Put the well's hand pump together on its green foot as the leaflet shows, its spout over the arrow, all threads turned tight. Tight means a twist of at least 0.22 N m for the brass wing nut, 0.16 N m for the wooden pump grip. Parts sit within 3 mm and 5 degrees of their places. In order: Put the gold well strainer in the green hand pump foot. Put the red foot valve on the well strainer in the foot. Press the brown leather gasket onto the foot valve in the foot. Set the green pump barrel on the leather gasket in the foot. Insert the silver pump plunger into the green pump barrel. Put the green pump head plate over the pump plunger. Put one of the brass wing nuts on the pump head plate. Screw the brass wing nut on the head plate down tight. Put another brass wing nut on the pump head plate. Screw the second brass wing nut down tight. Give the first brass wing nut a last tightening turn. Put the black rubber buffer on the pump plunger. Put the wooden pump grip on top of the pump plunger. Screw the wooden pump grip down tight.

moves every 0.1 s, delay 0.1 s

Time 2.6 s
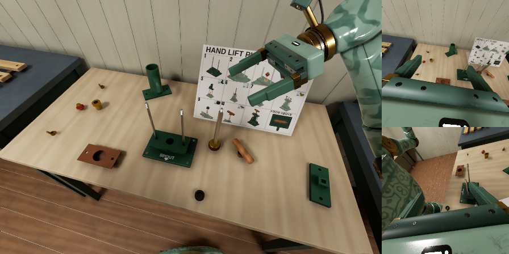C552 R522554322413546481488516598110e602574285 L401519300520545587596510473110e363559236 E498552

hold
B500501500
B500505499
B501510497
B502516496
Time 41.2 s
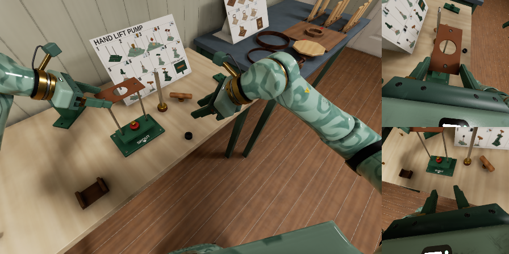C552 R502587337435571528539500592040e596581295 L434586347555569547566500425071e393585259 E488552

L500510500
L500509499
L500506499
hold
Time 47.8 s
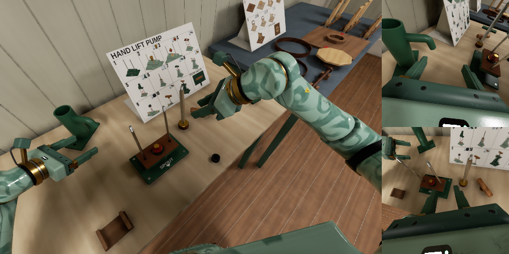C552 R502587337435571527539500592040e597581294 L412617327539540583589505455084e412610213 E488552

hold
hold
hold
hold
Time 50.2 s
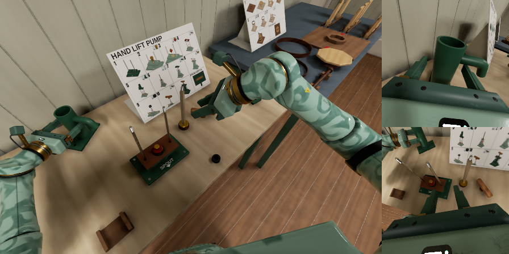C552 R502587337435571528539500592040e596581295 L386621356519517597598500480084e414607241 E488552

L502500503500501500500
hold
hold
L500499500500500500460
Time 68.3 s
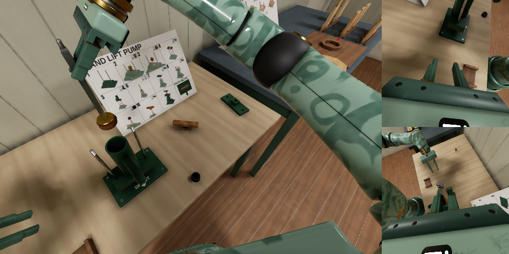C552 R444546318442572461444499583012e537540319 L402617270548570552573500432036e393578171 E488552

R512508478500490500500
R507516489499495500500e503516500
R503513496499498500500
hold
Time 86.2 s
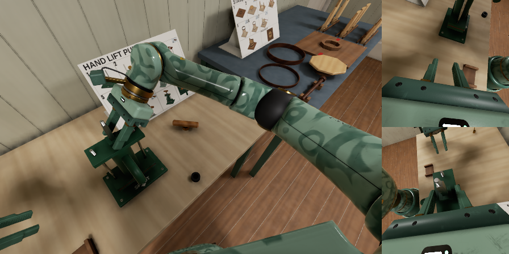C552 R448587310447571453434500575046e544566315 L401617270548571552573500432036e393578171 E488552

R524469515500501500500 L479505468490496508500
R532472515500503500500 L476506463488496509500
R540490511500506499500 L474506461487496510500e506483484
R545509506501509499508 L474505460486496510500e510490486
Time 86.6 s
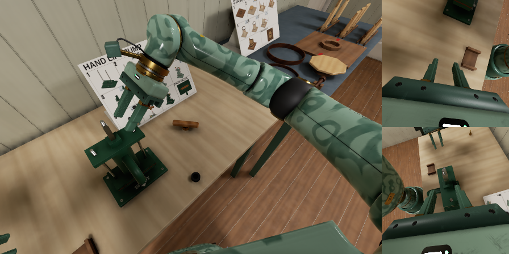C552 R462576317445571456438500578046e556561318 L391620254534585541578499437036e395569163 E488552

R546523503500510499500 L474505460486496510500e512495488
R545528501500511499500 L474505459486496510500e512497490
R542533500500511498500 L473506459486495510500e510494490
R539536501500510498500 L473505459486495511500e507488490
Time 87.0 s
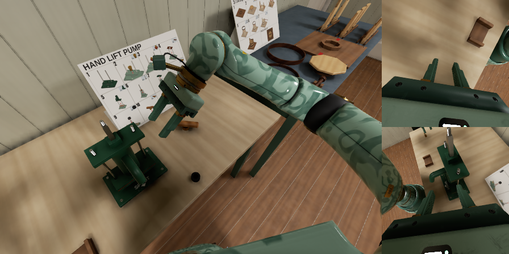C552 R480587318440572466451500587054e578570311 L379622237519595525582498443036e400567158 E488552

R536539501500510499500 L473505459485496511500e507491491
R534540501501511499500 L474504460486496510500e505492494
R533541501501511499500 L476504463487496509500
R532541501500510499500 L480503469489496508500
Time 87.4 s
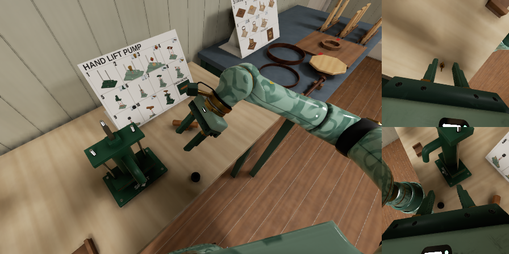C552 R493602319437573476464500593054e590576303 L370624222506599509585500447036e402564155 E488552

R529538501500509499500 L488502482
R525532500500508498500
R515519500500505499500 L499500499499500501500
hold
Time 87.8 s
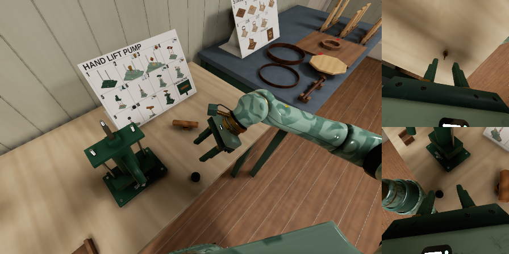C552 R505617319435574484476500597054e602579292 L365624216500600502586501450036e403560154 E488552

hold
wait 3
L501500500
hold
hold
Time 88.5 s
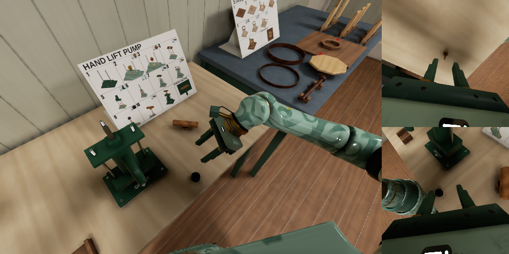C552 R505617319435574484476500597054e603579290 L365625216500600501586501450036e402560154 E488552

hold
L501514500
L501529500500501500500
L500534500499501500500
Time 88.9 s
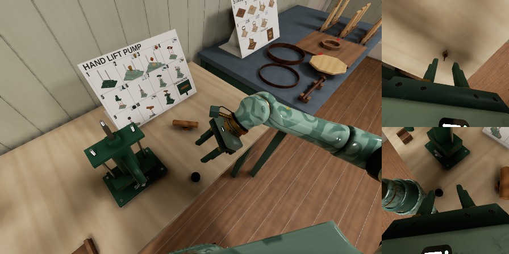C552 R505617319435574484476500597054e603579290 L366629216500600501586501450036e402561154 E488552

L500531500
L500526500e503516506
L501521500
L501512500
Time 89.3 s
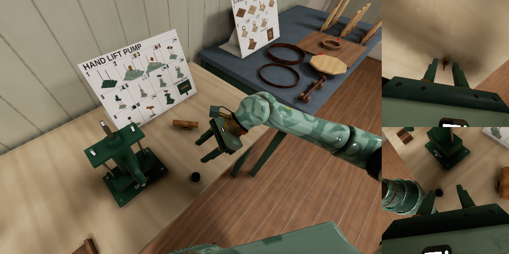C552 R505617319435574484476500597054e603579290 L366642216500600500586500449036e403569157 E488552

hold
hold
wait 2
L500500500500500500464
hold
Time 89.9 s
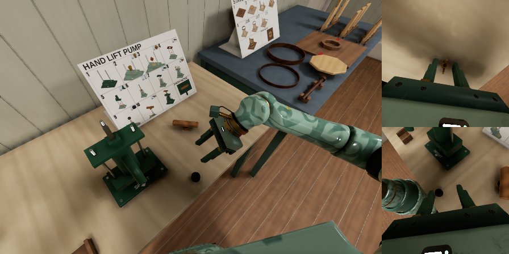C552 R505617319435574484476500597054e603579290 L366643216500600500586500449036e403569157 E488552

hold
hold
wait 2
L498483501
L496467505
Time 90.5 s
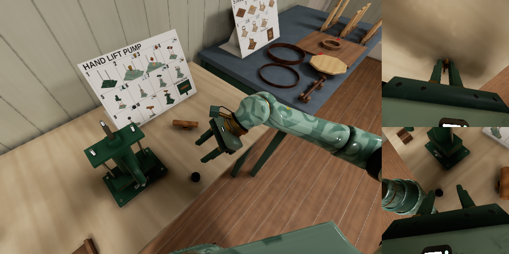C552 R505617319435574484476500597054e603579290 L366643216500600500586500449017e403569157 E488552

L490461516
L482462527500500499500
L481464536e464491523
L486466541e465494527
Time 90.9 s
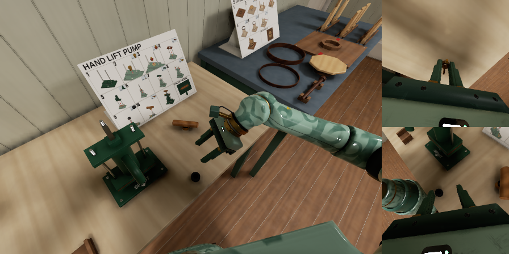C552 R505617319435574484476500597054e603579291 L361628222500600500586500449017e395562159 E488552

L499466542
L513467541
L525469538
L532471536501500500500
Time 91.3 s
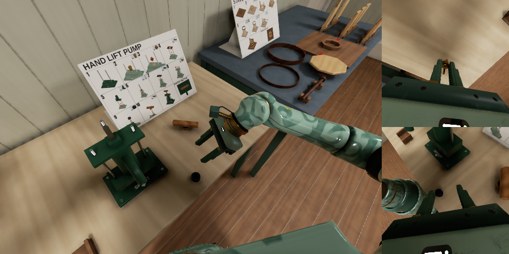C552 R505617319435574484476500597054e603579290 L362613242500600500586500449017e379558173 E488552

L536473534
L537474533
L538474534
L539474534
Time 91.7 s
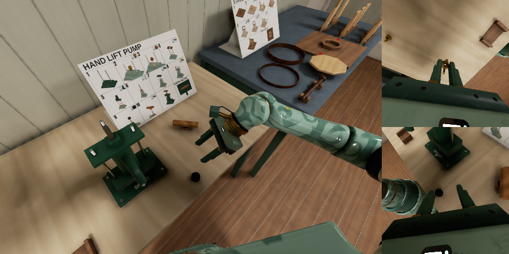C552 R505617319435574484476500597054e603579290 L375602254499600500586501449017e372555182 E488552

L539474533
L539474533
L539474533
L540475533
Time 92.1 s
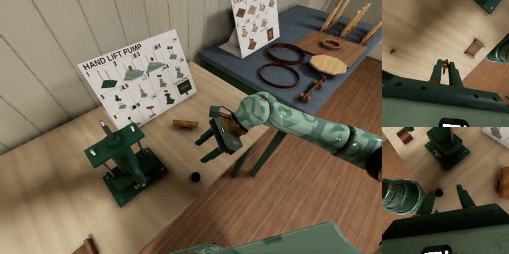C552 R505617319435574484476500597054e603579290 L391591268499600500586501449017e362543202 E488552

L541477532
L543479532
L545482532502500498500e515461554
L546484531e519472553
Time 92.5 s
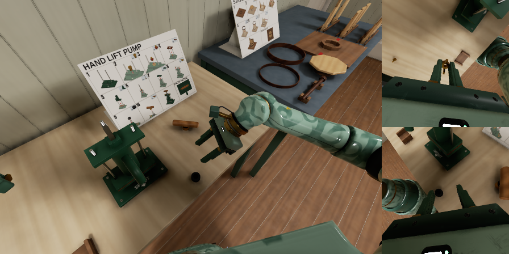C552 R505617319435574484476500597054e603579290 L410581283498600500586501449017e365515232 E488552

L548487531
L548490530
L546493528
L540498524e526492539
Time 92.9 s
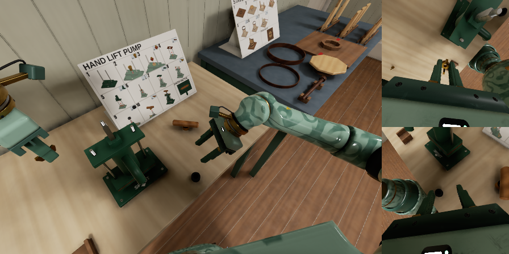C552 R505617319435574484476500597054e603579290 L427576294498600500586502449017e373507250 E488552

L527508515e516502527
L513517508e506509516
L503514503
hold
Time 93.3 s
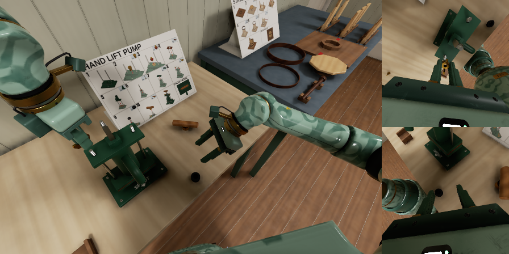C552 R505618319435574484476500597054e603579290 L439580301499600501586501449017e381507263 E488552

hold
hold
L500502500
L499506500499500500500
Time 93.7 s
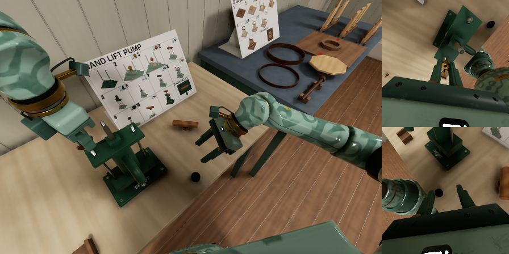C552 R505618319435574484476500597054e603579290 L439581302500600501586501449017e381507263 E488552

L499507499
L499507499
L499507499
L500507499
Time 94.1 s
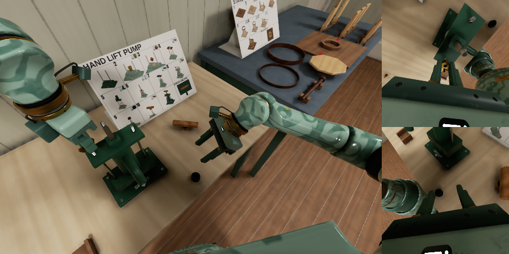C552 R505618319435574484476500597054e603579290 L439584302499600500586501449017e381508263 E488552

L500507500
L500507500
L500507499
L500507499
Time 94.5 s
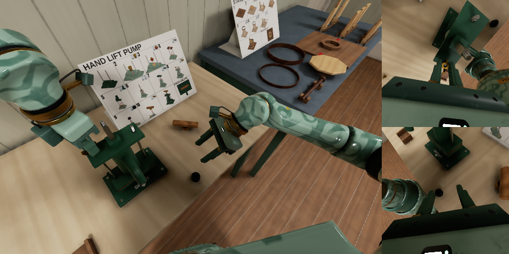C552 R505618319435574484476500597054e603579290 L439587302499600500586501449017e381510264 E488552

hold
L500501500
hold
hold
L500500500500523500500e500500500
